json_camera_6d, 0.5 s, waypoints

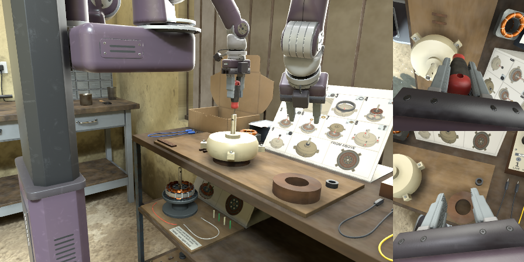R 266 -38 715, 30 61 74, 89 11 -45, 46. L 140 -133 1056, -1 97 24, 82 -13 55, 32. Base. Camera 352, 1 -97 -24
{"right": {"position": [0.266, -0.038, 0.715], "rotation": [0.349, -0.789, 0.506, 0.889, 0.108, -0.446], "gripper": 0.046}, "left": {"position": [0.140, -0.133, 1.056], "rotation": [-0.567, -0.206, 0.797, 0.823, -0.129, 0.553], "gripper": 0.032}, "base": [0.000, 0.000, 0.000]}

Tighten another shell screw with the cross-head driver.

{"right": {"position": [0.266, -0.038, 0.715], "rotation": [0.349, -0.788, 0.508, 0.889, 0.105, -0.447], "gripper": 0.046}, "left": {"position": [0.138, -0.132, 1.053], "rotation": [-0.977, 0.033, -0.209, -0.211, -0.240, 0.948], "gripper": 0.022}, "base": [0.000, 0.000, 0.000]}
